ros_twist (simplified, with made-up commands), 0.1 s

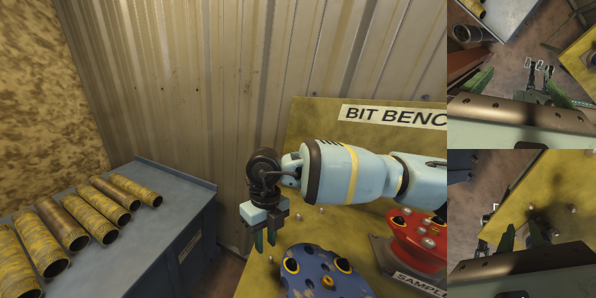R 474 -105 102, -17 -8 -98, 44 -90 0, 29. L 315 296 384, 0 0 -100, 0 -100 0, 110. Base. Head 0 24. Camera 229 0 471, 91 0 -41, 0 -100 0

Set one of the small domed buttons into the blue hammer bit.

right_twist: {linear: {x: 0.037, y: -0.062, z: -0.103}, angular: {x: -0.11, y: 0.12, z: 0.48}}
right_gripper: {position: 0.029}
left_twist: {linear: {x: 0.000, y: 0.000, z: 0.000}, angular: {x: 0.00, y: 0.00, z: 0.00}}
left_gripper: {position: 0.110}
cmd_vel: {linear: {x: 0.000, y: 0.000}, angular: {z: 0.00}}
head: {pan: 0.00, tilt: 0.00}
